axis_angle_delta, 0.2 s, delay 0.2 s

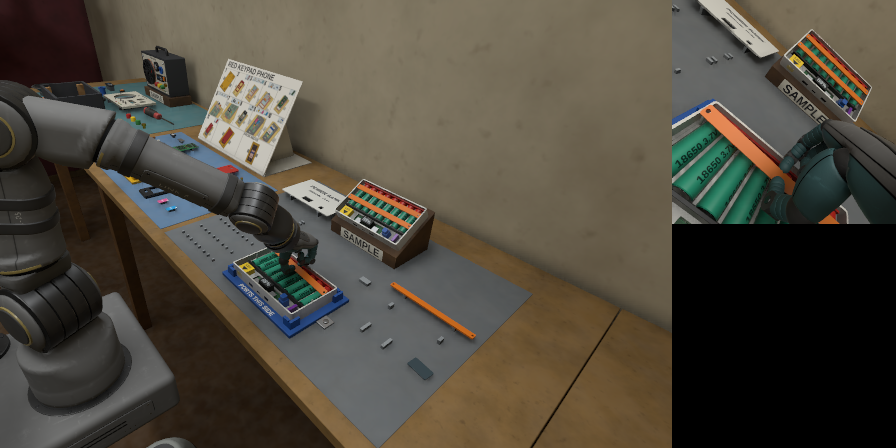R 434 -105 29, 0 10 -99, 100 -4 0, 2, tips 15 27 90, 16 46 90, 5 38 54. Base. Camera 51 -585 508, 60 61 -52, 73 -68 6

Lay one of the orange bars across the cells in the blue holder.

position: 0.0 -0.1 0.6; rotation: -0.99 -0.11 0.01 1.0; gripper: 0.0; thumb: 0.0 0.4 -0.1; index: 0.0 -0.1 -0.1; middle: 0.0 0.0 0.0
base: 0.0 0.0 0.0
